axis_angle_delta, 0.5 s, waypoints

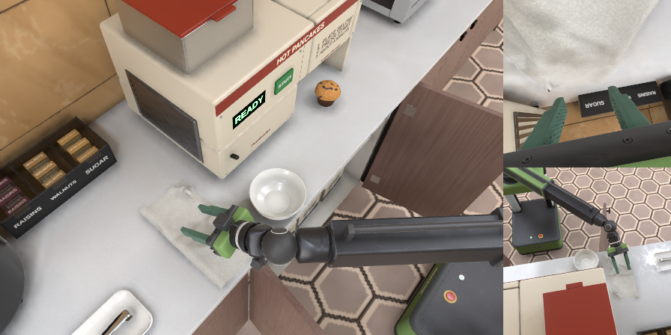R 880 624 67, 86 15 -48, -18 98 0, 60. Camera 503 858 953, 36 -42 -84, -75 -66 1

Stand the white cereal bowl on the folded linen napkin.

position: 0.0 0.0 6.2; rotation: -0.20 0.98 0.02 0.8
